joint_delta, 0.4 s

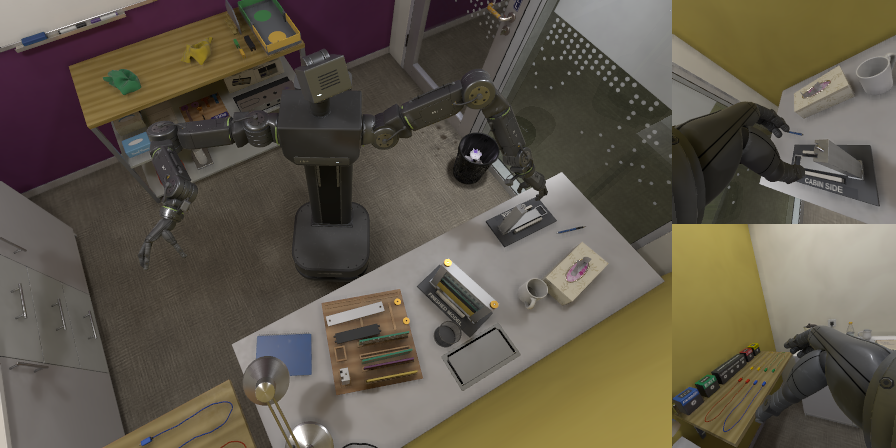R joints 91 85 -73 119 37 -60 118, 562 -402 1296, 80 28 -53, 47 -84 27, 81, tips 13 -10 103, 18 89 104, 3 90 105, -11 90 102, -24 88 86. L joints 16 126 -84 92 46 -8 103, 169 762 1038, -3 10 -99, -40 -91 -8, 50, tips 13 -8 105, 20 -71 106, 5 -71 105, -8 -34 55, -18 -32 50. Torso joints 801. Base. Camera 914 103 2291, -43 -3 -90, -4 100 -2

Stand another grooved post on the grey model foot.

R500500500500501501499500 L534495619609420379518501t500500500i500500500m500500501r500500499l500500500 B500500500
